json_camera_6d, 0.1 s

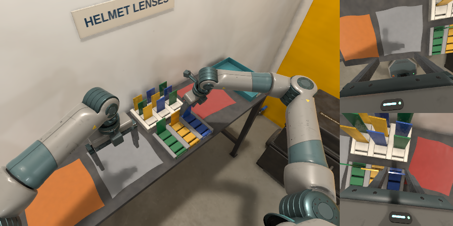R 85 -24 1000, -22 41 88, 77 -48 42, 64. L -177 146 717, -1 65 76, 77 -48 42, 128. Base. Camera 829, 1 -65 -76
{"right": {"position": [0.085, -0.024, 1.000], "rotation": [-0.599, -0.774, 0.206, 0.768, -0.484, 0.419], "gripper": 0.064}, "left": {"position": [-0.177, 0.146, 0.717], "rotation": [-0.638, -0.588, 0.497, 0.770, -0.477, 0.424], "gripper": 0.128}, "base": [0.000, 0.000, 0.000]}

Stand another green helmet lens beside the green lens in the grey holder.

{"right": {"position": [0.085, -0.036, 0.987], "rotation": [-0.599, -0.774, 0.205, 0.768, -0.484, 0.419], "gripper": 0.064}, "left": {"position": [-0.177, 0.146, 0.717], "rotation": [-0.638, -0.588, 0.497, 0.770, -0.477, 0.424], "gripper": 0.128}, "base": [0.000, 0.000, 0.000]}
